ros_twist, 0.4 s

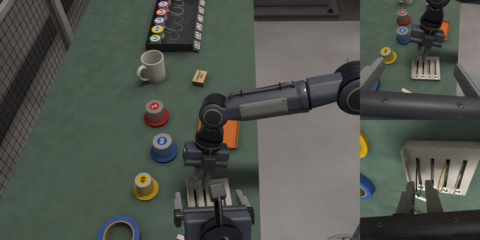R 529 274 76, -13 41 -90, -63 -74 -25, 15. L 408 361 287, 66 -48 -58, -64 -76 -10, 110. Camera 175 588 938, 50 -39 -78, -69 -72 -8

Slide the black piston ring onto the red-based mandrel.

right_twist: {linear: {x: 0.000, y: 0.000, z: 0.000}, angular: {x: 0.00, y: 0.00, z: 0.00}}
right_gripper: {position: 0.000}
left_twist: {linear: {x: 0.000, y: 0.000, z: 0.000}, angular: {x: 0.00, y: 0.00, z: 0.00}}
left_gripper: {position: 0.110}
